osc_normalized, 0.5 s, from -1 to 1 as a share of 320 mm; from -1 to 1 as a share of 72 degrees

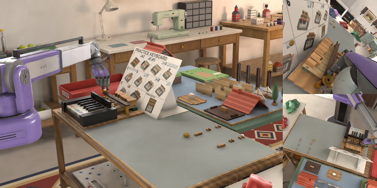R 597 478 94, -1 0 -100, 5 -100 0, 13, tips 15 24 122, 16 71 123, 7 32 75, -8 29 68, -17 31 59. Base. Camera -86 -1384 714, 41 86 -31, 90 -44 -4

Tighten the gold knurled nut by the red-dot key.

[0.001, -0.001, 0.005, -0.001, 0.001, 0.184, 0.67, -0.001, 0.003, 0.001, -0.001, -0.004, 0.001, -0.004, 0.011, 0.024, -0.002, 0.005, 0.016, -0.002, 0.003, 0.012, 0.000, 0.000, 0.000]
